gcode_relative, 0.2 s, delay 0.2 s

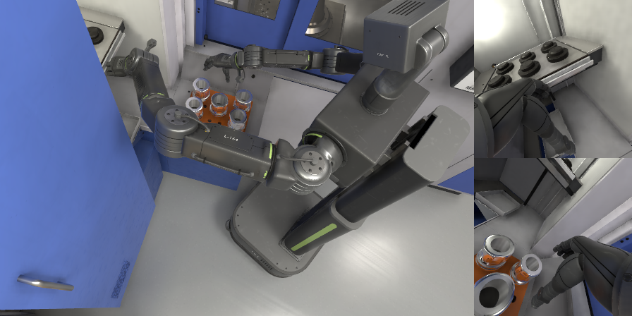R 573 -75 787, 17 5 -98, 94 30 17, 81, tips 13 -11 103, 18 89 104, 3 90 106, -11 90 102, -24 88 86. L 720 208 928, 16 -30 -94, -89 -46 -1, 81, tips 12 15 101, 17 -94 101, 3 -90 104, -10 -95 100, -24 -92 82. Base. Camera 61 580 1872, 18 -37 -91, -75 -65 11

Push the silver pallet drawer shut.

T1 G91 G1 X0.3 Y0.2 Z-0.6
T2 M100 (middle) 0.0 -1.1 -1.0
